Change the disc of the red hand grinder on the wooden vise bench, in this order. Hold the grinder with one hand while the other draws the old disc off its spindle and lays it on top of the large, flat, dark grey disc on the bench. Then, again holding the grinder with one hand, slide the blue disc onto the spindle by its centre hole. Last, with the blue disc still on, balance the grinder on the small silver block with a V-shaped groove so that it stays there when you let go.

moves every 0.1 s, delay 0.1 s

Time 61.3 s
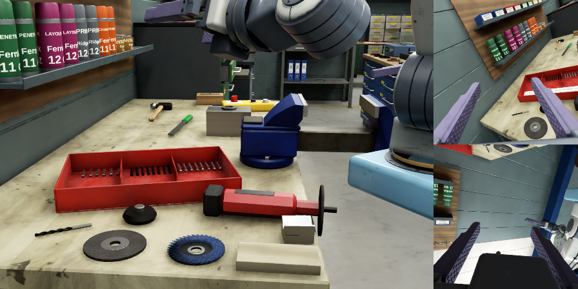C516 R595533511410507456545510411080e654462509 L488504410442507581578532554080e562446393

hold
R499501500501500500500 L500501501
R496502501504499500500 L500502502499501500500
R491505503508498500500 L501505504499503499500
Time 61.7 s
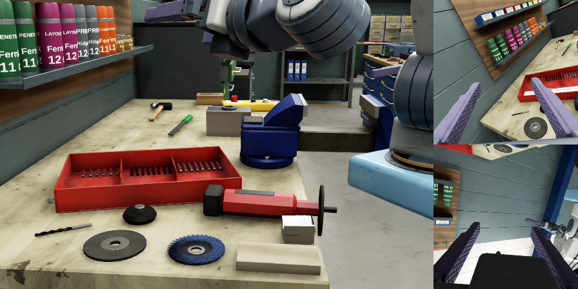C516 R595534511410507456545510411080e654462509 L488504410442507581578532554080e562446393

R485508506514497500500 L502508507498505498500
R478512508520496499500 L503512510497506497500
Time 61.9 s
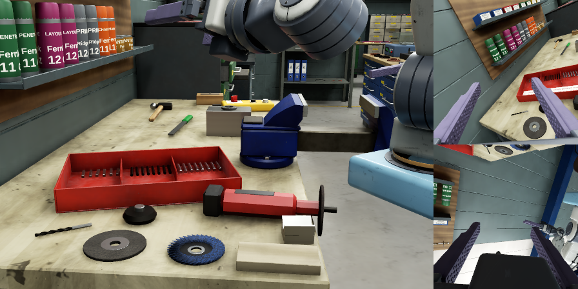C516 R593534511411509455546514412080e653462509 L488505411443508582579532552080e562446393

R471516511527496499500 L504516513495508497500
R465519513533495499500 L505520517494510496500
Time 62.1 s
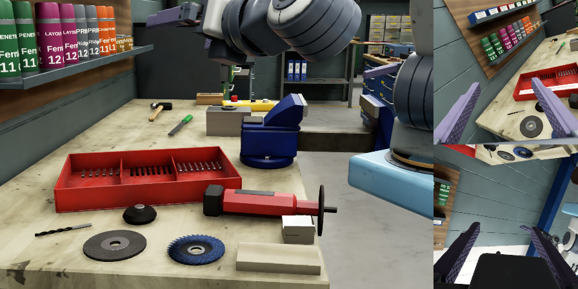C516 R590536513412515455548524415080e651462509 L489507412446510584581531549080e561447393

R461521516538494499500 L506525520492513495500
R459522516540492499500 L508528524492515494500
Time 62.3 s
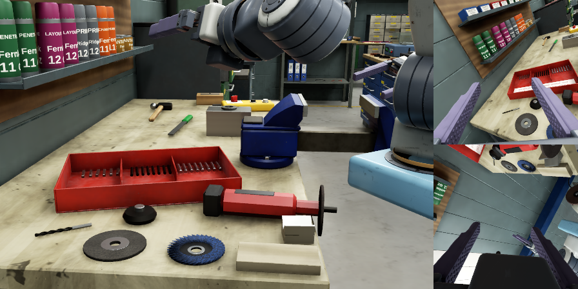C516 R584540515413523456550539423080e648461508 L489510415451514586585531543080e559447393

R458523514540491498500 L510532526491517494500
R457523510540489498500 L512533528490517493500
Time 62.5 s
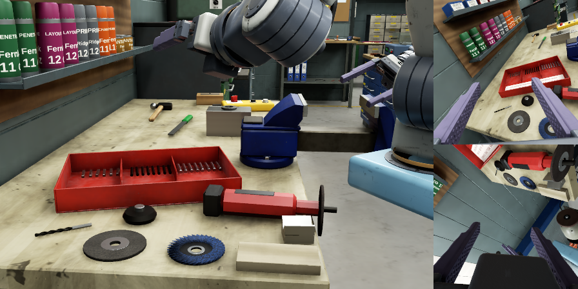C516 R577543517415533458553555436080e644460506 L491515419459520589589530534080e557448392

R457523506539487497500 L513534528490518493460
R458523501539485497500 L514534528490517493460
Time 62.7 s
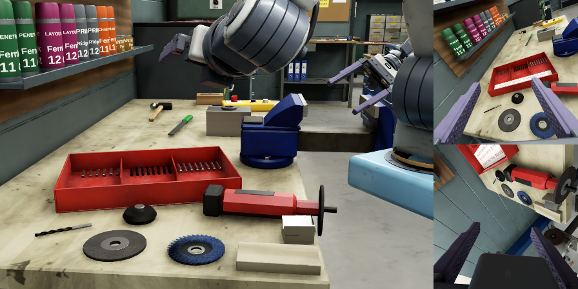C516 R570547519418543461558567453080e640460504 L492520424469526591593528524079e554449392

R459523496538483496500 L514534528490517493470
R459523492537482495500 L516534528490517494500
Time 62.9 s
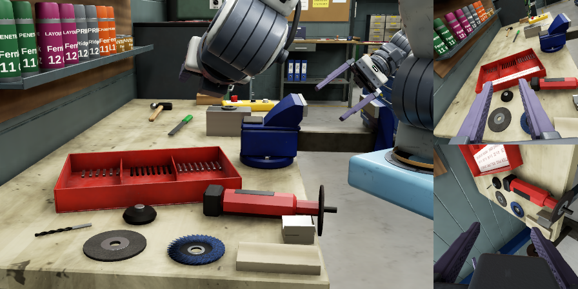C516 R564551519422552465562574473080e636460502 L495526428479532592596525513040e551449393

R460523489536480494500 L517533528491517494500
R461524487535479494500 L518533527491516494500
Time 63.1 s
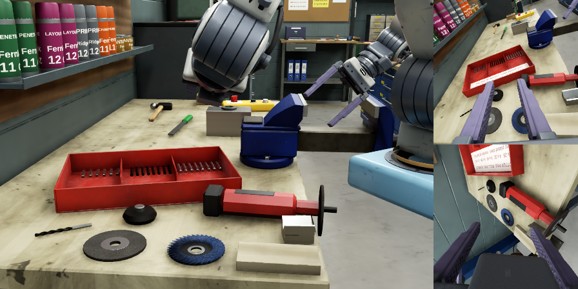C516 R557555517427561469565575495080e631460499 L497531433489538592597522503035e548450394

R464525484534477493500 L518532527491516494500
R467526482532476493500 L519531527491515494500
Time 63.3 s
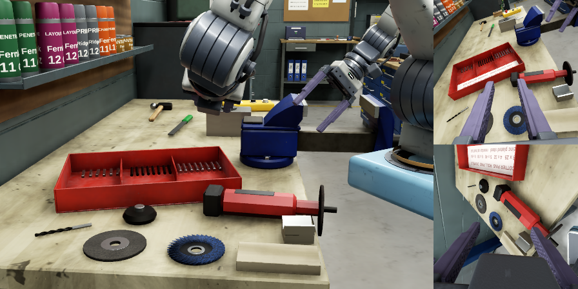C516 R551559515433569473567572518080e626460496 L500536437499542591598519493035e544452395

R470527479531474492500 L519531527491515494500
R474528477529473491500 L520531526492515494500
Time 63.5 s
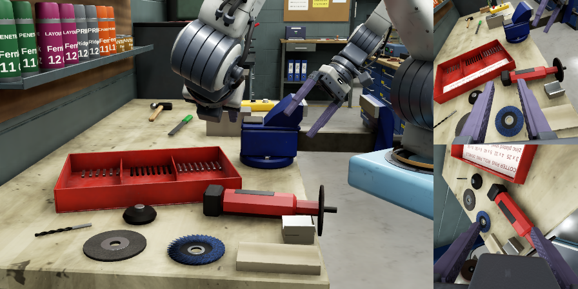C516 R545563512439576477566564539080e622460493 L503541442508547588597515483035e541453397

R477529474528471490500 L520530526492515494500
R480531472527470488500 L521530526492514494500
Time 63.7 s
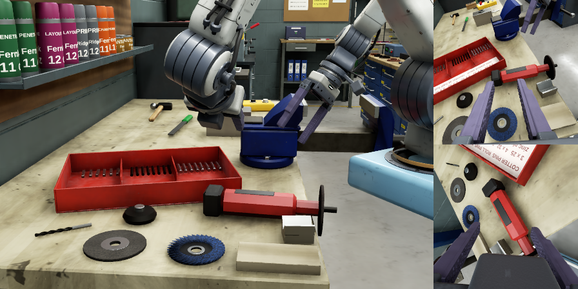C516 R541568508447582482561553559080e617462490 L506546446517550585596510475035e538454400

R482531472526470488500 L521529526492514495500
R481533474524470488500 L520528524492513495500
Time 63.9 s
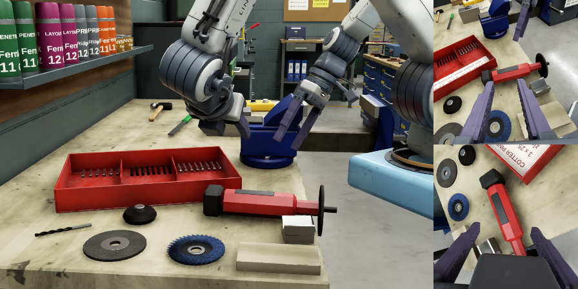C516 R538573504455588486553539576080e612463487 L509551450525553581594506467035e534456403

R479535478523472488500 L518526522493513496500
R477537484520475489500 L515522519494511496500
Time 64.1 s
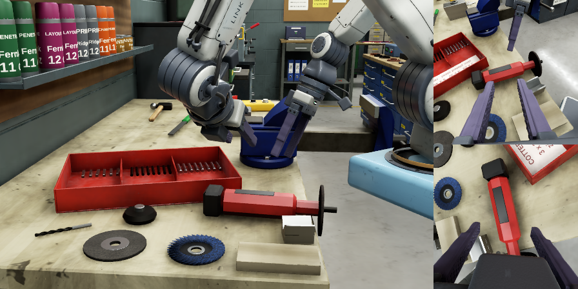C516 R535578499463592491541525588080e607466483 L512556454533556576591502459035e531458406

R475536490517479491500 L512518515495509496500
R478531496513483493500 L509513511496506497500
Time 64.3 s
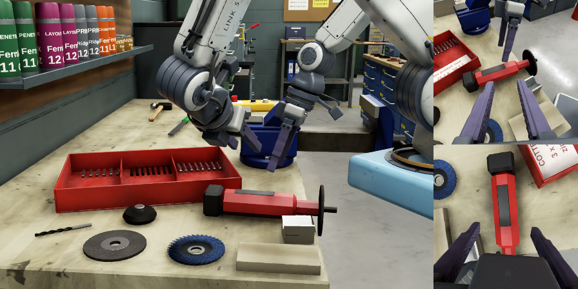C516 R531584497469595498529512595080e601470480 L515560457539557572589498454035e529460410

R483523499509488495500 L507509508497504498500
R489515500506493497500
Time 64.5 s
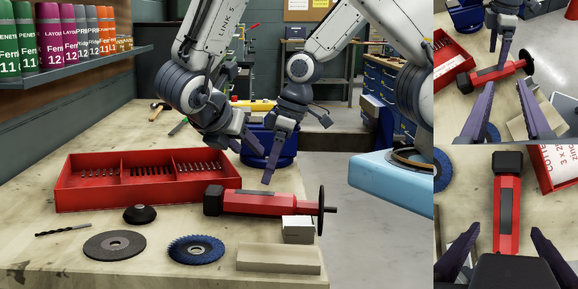C516 R528589496473596502520504598080e596476478 L516562459542558569587495451035e527461412

hold
L501501501500501500500
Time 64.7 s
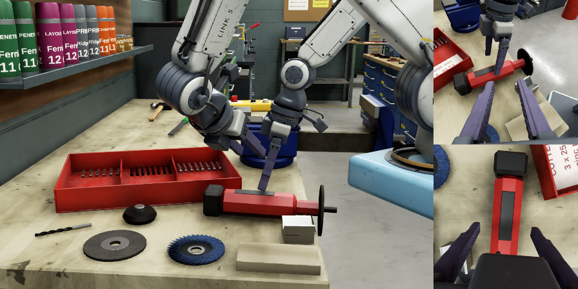C516 R526591496475597504517501599080e593479478 L517562460544559568586495450035e526462413

hold
hold
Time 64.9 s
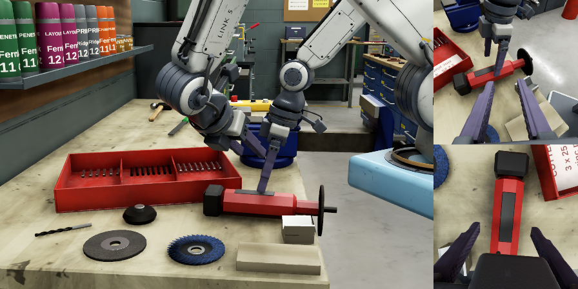C516 R525592496475597504516500599080e592480477 L517563460544559568586495449035e526462414

hold
R499505500
R497512501
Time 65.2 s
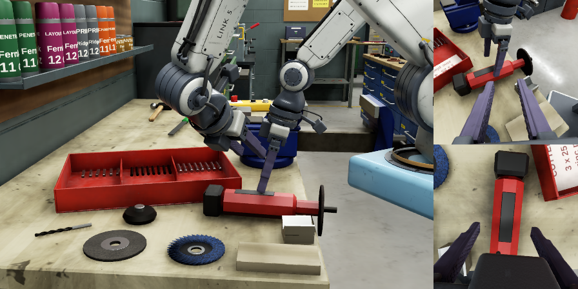C516 R525592496475597504516500599080e592480477 L517563460544558568586495449035e526462414

R494524501
R491533502
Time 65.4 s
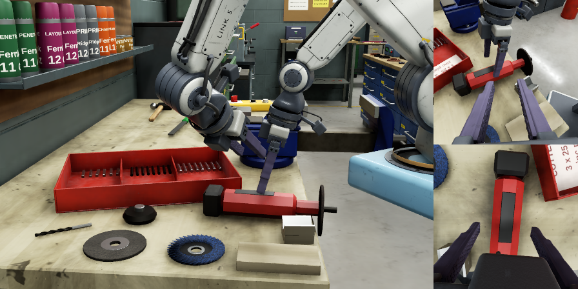C516 R525593496475597504516500599080e592481478 L517563460544558568586495449035e526462414

R490536502
R491534502
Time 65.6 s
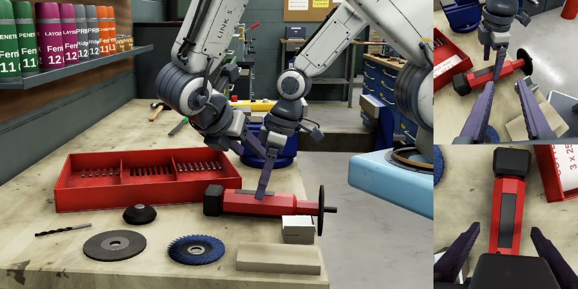C516 R524598496475597504516500599080e590484478 L517563460544558568586495449035e526462414

R493526501
R495519501
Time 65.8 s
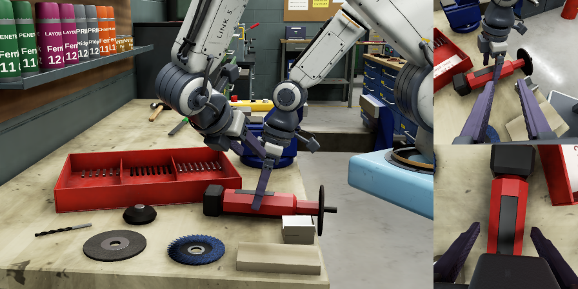C516 R522604497475597504516500599080e587489479 L517563460544558568586495449035e526462414

R496511500
hold
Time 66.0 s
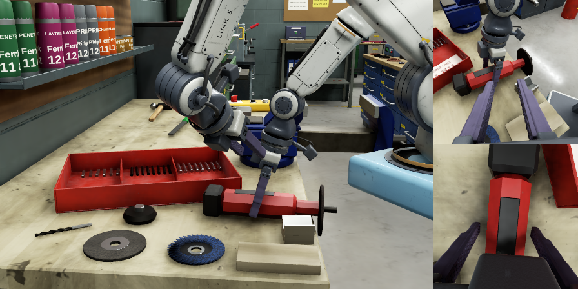C516 R521607497475597504516500599080e586492479 L517563460544558568586495449035e526462414

hold
R500500500500500500460
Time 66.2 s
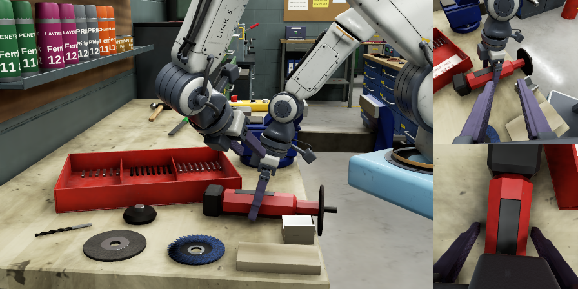C516 R521609497475597504516500599080e585494479 L517563460544558568586495449035e526462414

R500500500500500500460
R501500500500500500460
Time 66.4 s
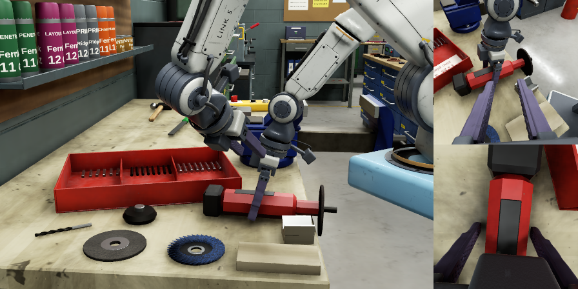C516 R521609497475597504516500599062e585494479 L517563460544558568586495449035e526462414

R500500500500500500490
R501500500500500500490
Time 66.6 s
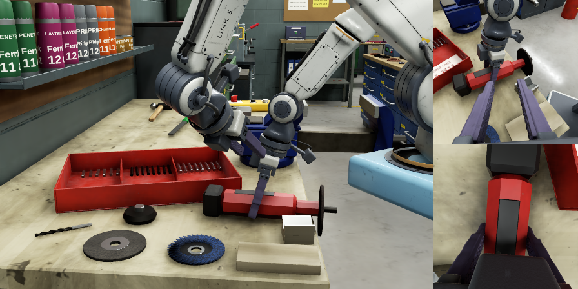C516 R521609497475597504516500599055e585494479 L517563460544558568586495449035e526462414

R500498500500500500490
R500497500
R500494500
R500491500
R500484500
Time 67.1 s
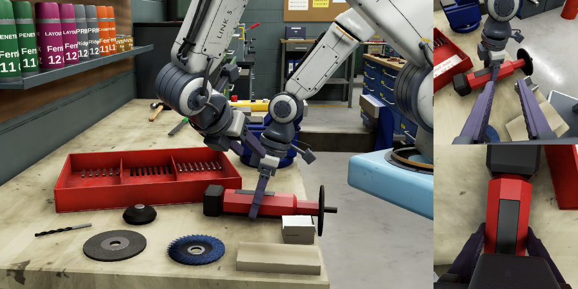C516 R521609497475597504516500599055e585494479 L517563460544558568586495449035e526462414

R499476500
R499465500
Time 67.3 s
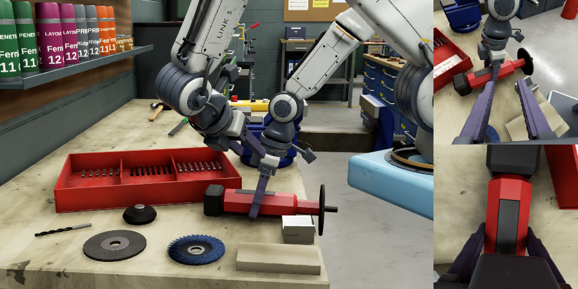C516 R521608497475597504516500599055e585493479 L517563460544558568586495449035e526462414

R500454500
R496446500498502501500
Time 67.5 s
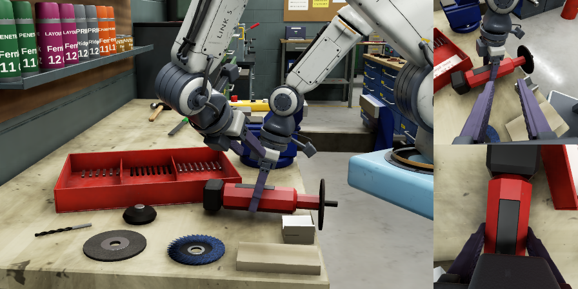C516 R521604497475597504516500599055e587490479 L517563460544558568586495449035e526462414

R491443501496504501500
R480456501491509502500
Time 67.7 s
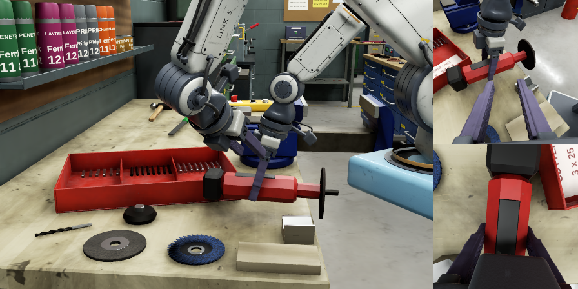C516 R521596497475597504517500599055e589485478 L517563460544558568586495449035e526462414

R469471501487513503500
R462485500484516504500
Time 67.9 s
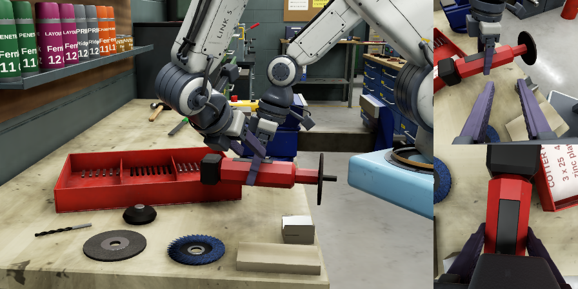C516 R518588497474597501520504598055e591482478 L517563460544558568586495449035e526462414

R459491500483516504500
R461492501484516504500 L502502502
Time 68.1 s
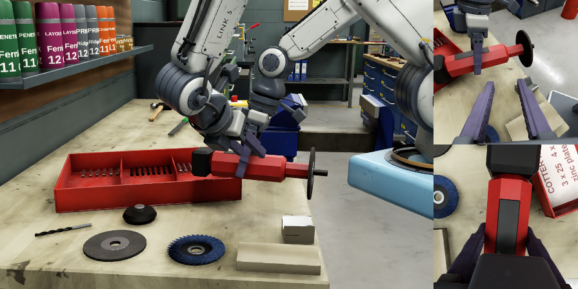C516 R513586497473596495529513595055e589486480 L517563460544558568586495449035e526462414

R463492502485515504500 L504504505
R468493502487513504500 L508509511
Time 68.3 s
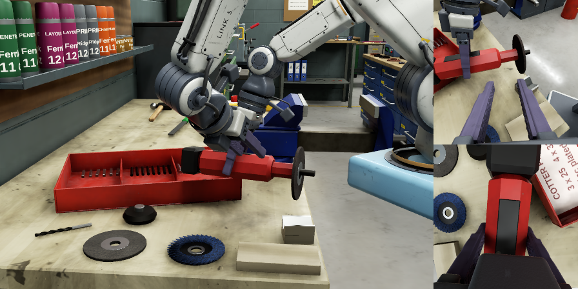C516 R506585497471595489537522590055e587492482 L517563460544558568586495449035e526462414

R474494501489510503500 L511512515
R481494500493507503500 L511512515
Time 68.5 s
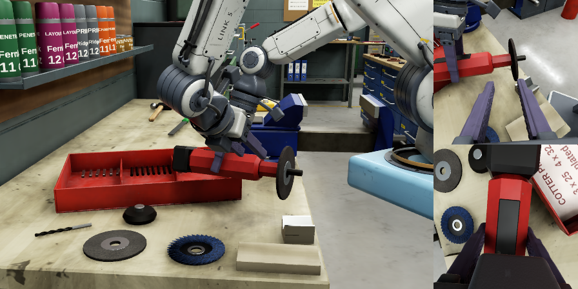C516 R501585497468593484544530585055e585497484 L518564462544558568586495449035e525462415

R488495500495505502500 L509510513
hold
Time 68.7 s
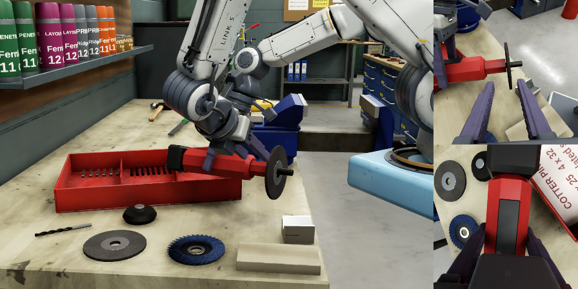C516 R497584497466592481547535581055e584502485 L520566464544559568586495449035e525463417

R498495501
L501501501
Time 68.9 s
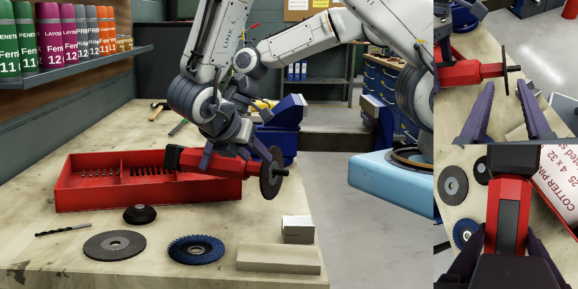C516 R495584497465591480549536580055e584503485 L521567466544558568586495449035e524464418

R500495501
hold
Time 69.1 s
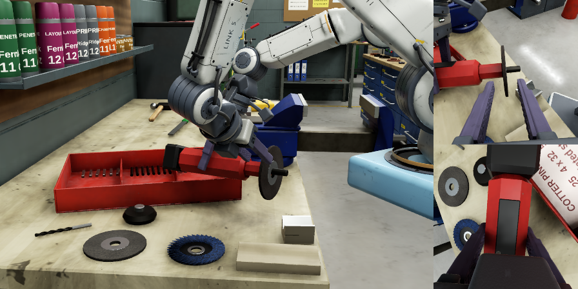C516 R495584497464591480549537579055e584504485 L521568466544558568586495449035e524464418

hold
hold
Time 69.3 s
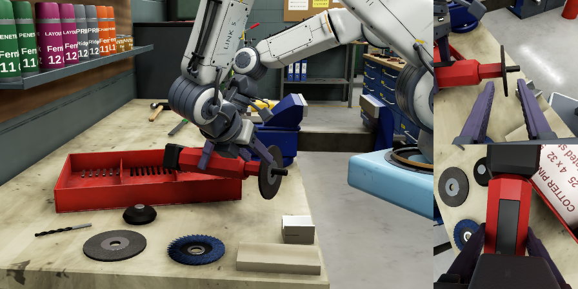C516 R495584497464591480549537579055e583504485 L521568466544558568586495449035e524464418

L502502503
L505506507
L508510512
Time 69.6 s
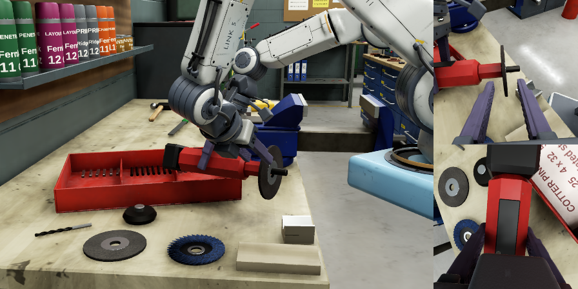C516 R495584497464591480549537579055e583504485 L521568467544558568586495449035e524464418

L511513515500500501500
L511513515
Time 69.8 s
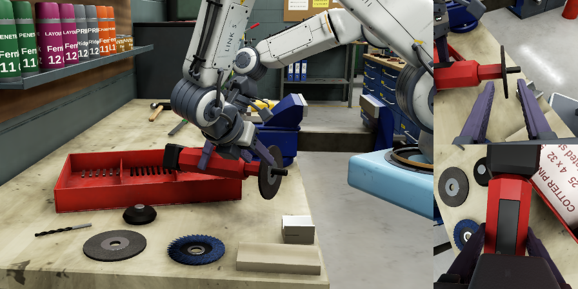C516 R495584497464591480549537579055e583504485 L522569468544558568586495449035e523465419

L510512513
hold
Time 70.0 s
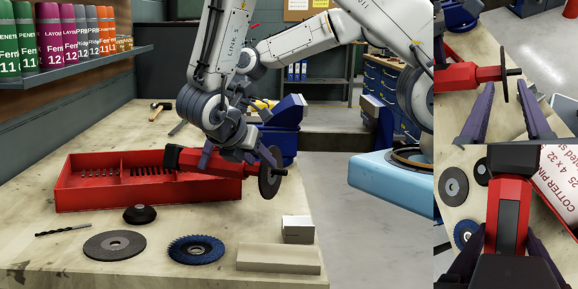C516 R495584497464591480549537579055e583504485 L524572471544559568586495449035e523466422

L503504504
hold
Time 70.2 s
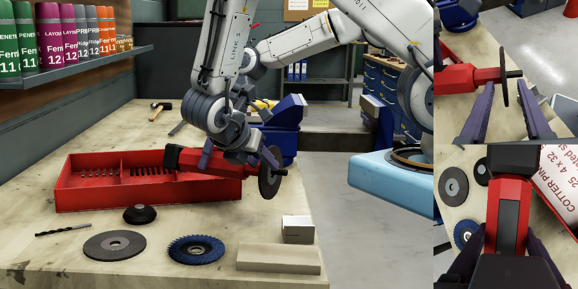C516 R495584497464591480549537579055e583504485 L525573473544559568586495449035e522467423

L501500500500499500464
hold
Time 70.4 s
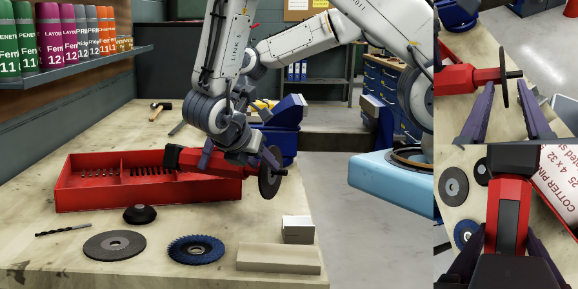C516 R495584497464591480549537579055e583504485 L525574473544559568586495449035e522467423

hold
hold
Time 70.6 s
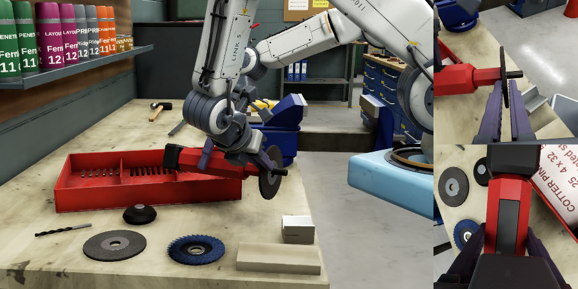C516 R495584497464591480549537579055e583504485 L525574473543559568586495450005e522467423

L501499499
L505498497
L512496493
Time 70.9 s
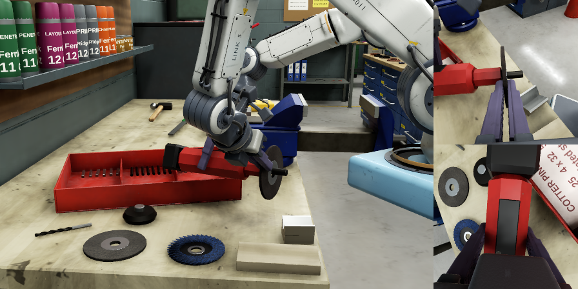C516 R495584497464591480549537579055e583504485 L525574473543559568586495450005e522467423

L522496487
L530496480
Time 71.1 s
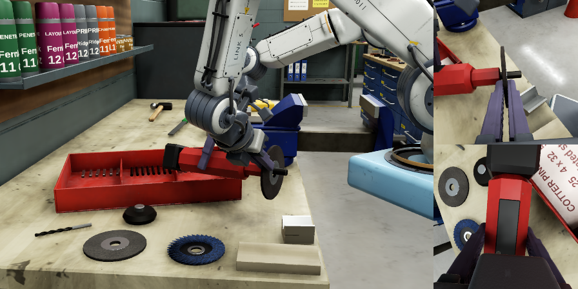C516 R495584497465591480549537579055e583504485 L526573472543559568586495450005e523466423

L530496472500499497500
L522496465500496494500
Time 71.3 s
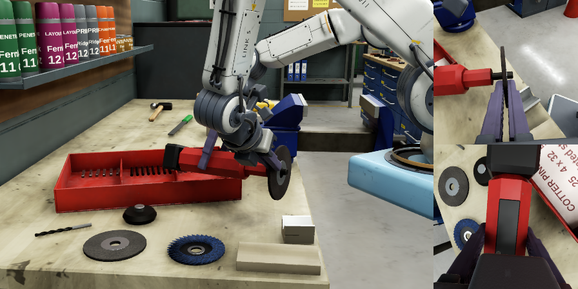C516 R495584497465591479549537579055e583504485 L531573470543559568586495450005e524465422

L503497457498492489500
L484498453497489485500
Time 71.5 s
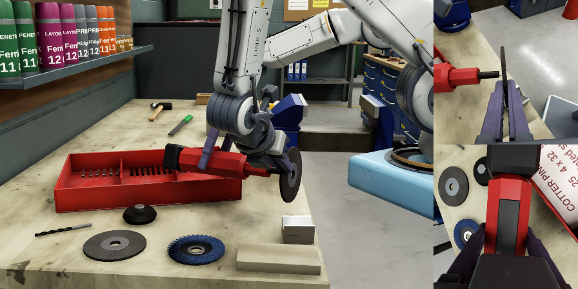C516 R495584497465591479549537579055e583504485 L535572465543558569587494451005e524464418

L468500456496487482500
L460503464496486480500
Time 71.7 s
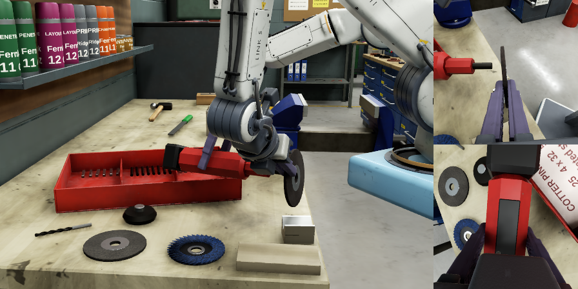C516 R495584497465591479549537579055e583504485 L534572457543556571589487456005e523465412

L457506478496485480500
L455508490496484480500
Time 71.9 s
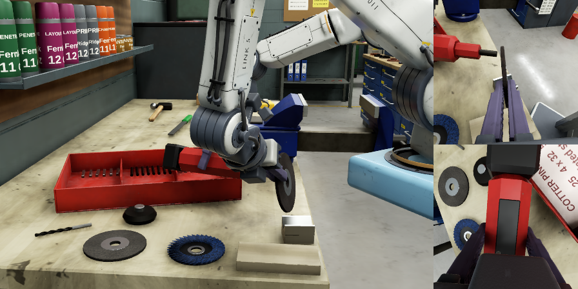C516 R495584497465591479549537579055e583504485 L528572451544553573590476463005e520468406

L453509498496484480500
L453510502496484480500
